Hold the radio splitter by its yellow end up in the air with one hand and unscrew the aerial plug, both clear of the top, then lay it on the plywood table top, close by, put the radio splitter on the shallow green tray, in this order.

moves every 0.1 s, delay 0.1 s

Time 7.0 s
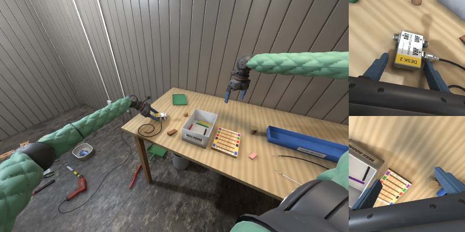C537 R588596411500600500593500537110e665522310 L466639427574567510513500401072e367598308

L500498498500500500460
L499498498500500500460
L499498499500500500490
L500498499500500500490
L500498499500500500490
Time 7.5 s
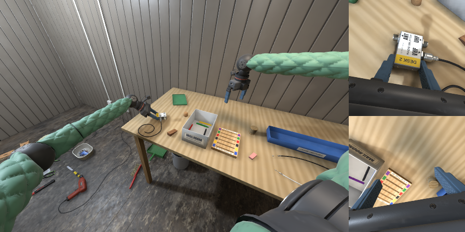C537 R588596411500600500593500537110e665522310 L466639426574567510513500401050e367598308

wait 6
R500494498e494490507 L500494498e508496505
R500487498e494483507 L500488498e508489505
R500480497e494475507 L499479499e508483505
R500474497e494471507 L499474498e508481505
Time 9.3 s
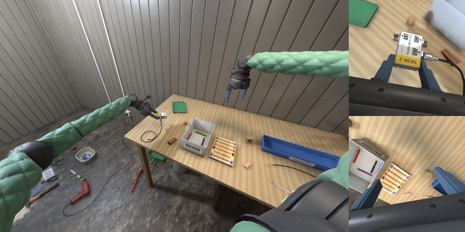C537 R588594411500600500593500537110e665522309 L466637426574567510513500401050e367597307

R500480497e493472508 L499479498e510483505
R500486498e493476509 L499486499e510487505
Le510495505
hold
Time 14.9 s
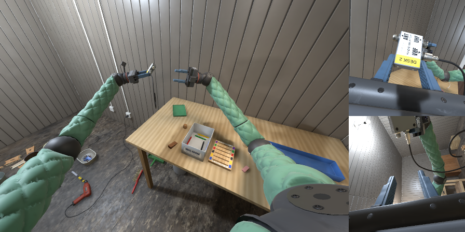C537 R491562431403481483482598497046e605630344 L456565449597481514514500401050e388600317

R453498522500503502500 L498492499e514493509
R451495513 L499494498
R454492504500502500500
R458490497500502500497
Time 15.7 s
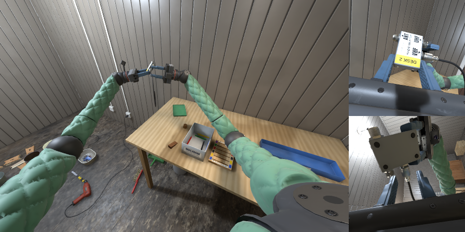C537 R458559436403479486480598497040e581629355 L456563450597480514514500401050e389600317

R490496497500500500500
hold
hold
hold
hold
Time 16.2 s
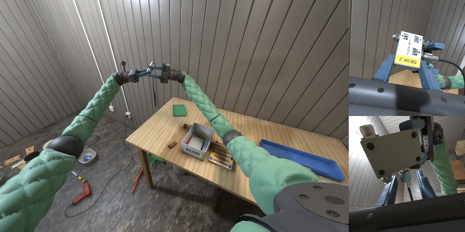C537 R456558436403479486479598497040e579628355 L456563450597480514514500401050e389600317

R499498498
R499496497
hold
hold
hold
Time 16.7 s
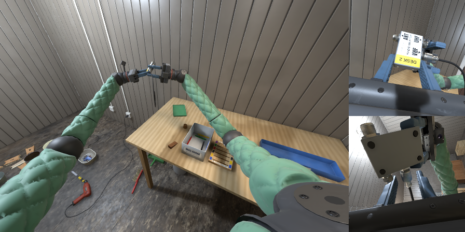C537 R456558435403479486479598497040e580628356 L456563450597480514514500401050e389600317

R499500497501500492460 L498497498499500507500
R498502497503500483500 L496496498497500516500
R499501498503500480500 L495494497497500520500
R499502497503500480500 L496495496498500519500
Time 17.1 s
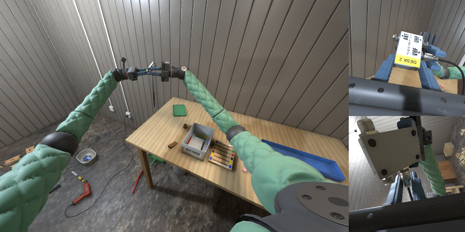C537 R455559435401498486498600500017e586618360 L455563449599498514514500401050e384591318

R499502498503500480500 L496495497497500520500
R498503499503500480500 L496495498497500520500
R498503499503500479500 L496495498497500520500
R499503498503500479500e498462515 L498494497497500520500
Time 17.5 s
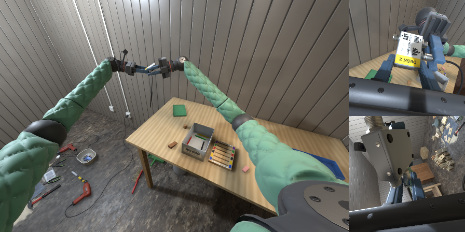C537 R455561435405527486527596504017e590603366 L454562449595528513514500401050e380577319

R499503498503500479500 L498493497497500520500e513457512
R499502498503500480500 L498493497497500519500e516459511
R499503498503500480500 L498493497497500519500e520460511
R500503498503500479500e487482507 L498493497497500519500e525463512
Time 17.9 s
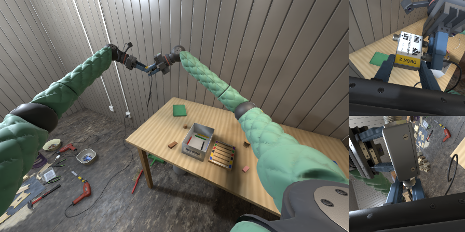C537 R455563435417554488553584507017e590588370 L453561449583555512514500401050e380560321

R500503498503500479500e481471512 L499492498497500519500
R500504499503499482514 L499494498497499516500
R499499499501499496500 L500493498499499503500
R496499497498500511500 L500499497501499488500
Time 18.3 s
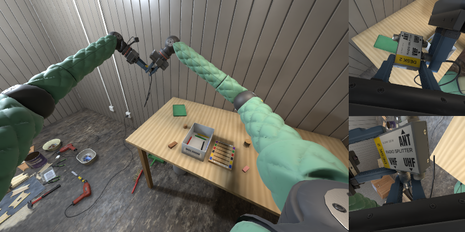C537 R455564435429570490569571510031e587579373 L453559449570570510514500401050e383549323

R495496498497500518500 L499503499502500480500
R496495499497500520500 L500502499503500479500
R497494499498500520500 L501502498503500480500
R499493498498500520500 L502501497503500480500
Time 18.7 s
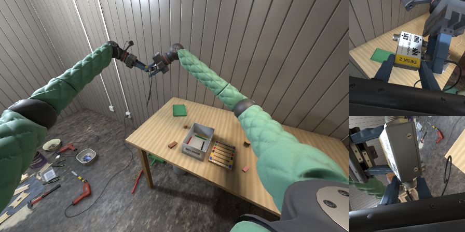C537 R454563435413548488547588507031e590591369 L454561449587547513514500401050e380565320

R500492497497500520500 L502500497503500480500
R501493497497500520500 L501500498503500480500
R500493498497500521500 L501501498503500479500
R500494499497500521500e484537489 L502501499503500480500e520529504
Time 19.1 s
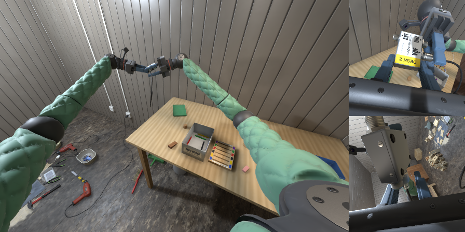C537 R454560435403520486520598503031e590606364 L454562449597519514514500401050e380581319

R500494499497500521500 L503501498503500480500
R501494498497500521500 L502499498503500480500
R501494498498500520500 L502500498503500480500
R501494498498500517469 L502499498503500482500
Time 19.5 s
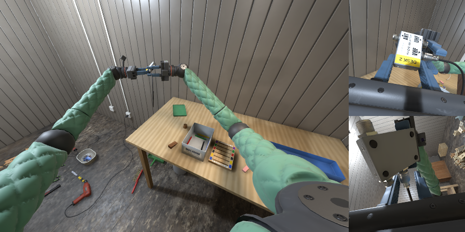C537 R455559435401491486491600499031e584622358 L455563449598490514514500401050e386595317

R500497498499500504500 L501498498500500496500
R499500498502500490500 L498496498498500511500
R499499497503500482500 L496493497498500518500
R498501496503500480500 L496494496497500520500
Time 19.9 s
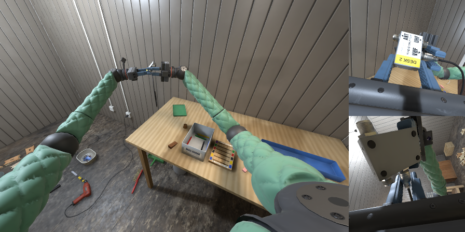C537 R455559435401498486498600500017e586618360 L455563449599497514514500401050e384592317

R498502498503500480500 L496494497497500521500e498455510
R498503499503500479500 L496495498497500521500e501454511
R498503499503500479500 L496495499497500520500
R499503499503500479500e497462515 L497494498497500520500
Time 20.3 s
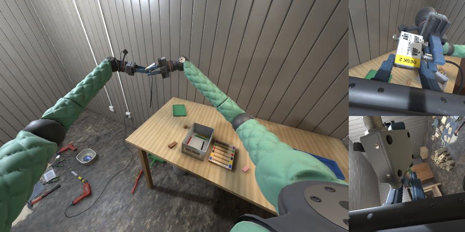C537 R454561435405527486527596504017e591602366 L454562449595527513514500401050e380575319

R499503498503500480500 L498493498497499520500
R499503497504500480500 L499493497497499519500
R499504497504500479500 L499493497497499519500
R498504498503500479500 L499492497497499519500
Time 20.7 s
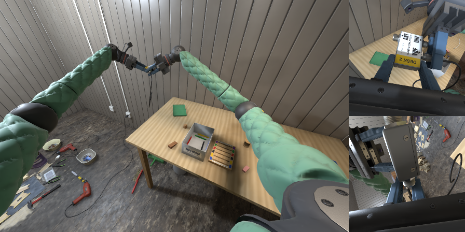C537 R455563435417555489554584508017e591587370 L453561449582555511514500401050e380560321

R499504498503500480500 L499492498497499518500
R499504498502499483515 L500492498497499515500
R498501498500499496500 L501494498499499502500
R495498497498499511500 L502498498501499487500e508516505
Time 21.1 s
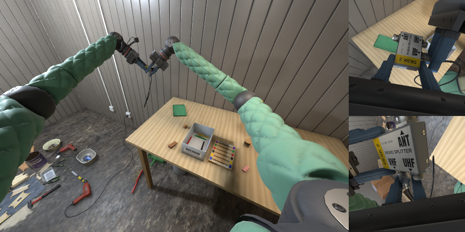C537 R455564435429570490569571510032e587579373 L453559449570570510514500401050e383550323

R495496498498500518500 L500503499502500481500
R496495498498500520500e501530493 L499502499503500479500
R499493498497500520500 L500501498503500479500
R502491498497500521500 L501501497503500480500
